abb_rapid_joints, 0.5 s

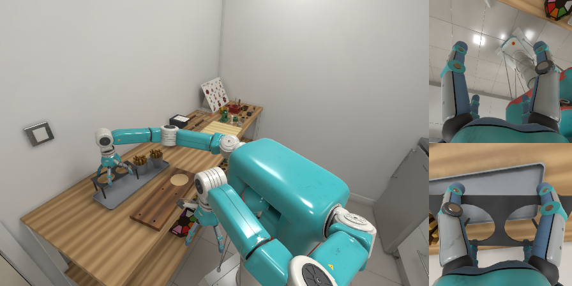R joints 69 68 -48 52 -99 101 -155, 533 -558 974, -2 0 -100, 89 -46 -1, 126, tips 0 -76 121, 76 0 120, 0 76 121, -76 0 121. L joints 106 29 -66 98 -72 97 4, 355 -6 1067, 0 0 -100, 0 -100 0, 126, tips 0 73 123, 73 0 123, 0 -73 123, -73 0 123. Torso joints 406. Base. Camera 582 296 1638, -52 -67 -53, -81 58 6
T_ROB_R: MoveAbsJ [69.3,68.4,-48.3,52.0,-98.5,101.3,-155.5], vmax, fine, tool0;
T_ROB_R: g_MoveTo 126.1;
T_ROB_R: Set_thumb [0.0,-75.8,120.8];
T_ROB_R: Set_index [76.1,0.0,120.2];
T_ROB_R: Set_middle [0.0,75.6,120.6];
T_ROB_R: Set_ring [-75.7,0.0,120.7];
T_ROB_L: MoveAbsJ [105.8,28.6,-65.7,98.5,-72.4,96.7,4.4], vmax, fine, tool0;
T_ROB_L: g_MoveTo 126.1;
T_ROB_L: Set_thumb [0.0,72.7,123.1];
T_ROB_L: Set_index [72.8,0.0,123.1];
T_ROB_L: Set_middle [0.0,-72.8,123.1];
T_ROB_L: Set_ring [-72.8,0.0,123.1];
Set_torso [406.1];
Set_base [0.0,0.0,0.0];

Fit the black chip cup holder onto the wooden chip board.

T_ROB_R: MoveAbsJ [61.4,75.9,-44.6,80.1,-91.9,101.2,-139.9], vmax, fine, tool0;
T_ROB_R: g_MoveTo 122.9;
T_ROB_R: Set_thumb [0.0,-59.8,125.8];
T_ROB_R: Set_index [51.1,-3.0,127.2];
T_ROB_R: Set_middle [0.0,51.4,126.7];
T_ROB_R: Set_ring [-51.8,-3.0,127.7];
T_ROB_L: MoveAbsJ [105.8,28.6,-65.6,98.5,-72.4,96.7,4.4], vmax, fine, tool0;
Set_base [-0.2,0.0,0.0];
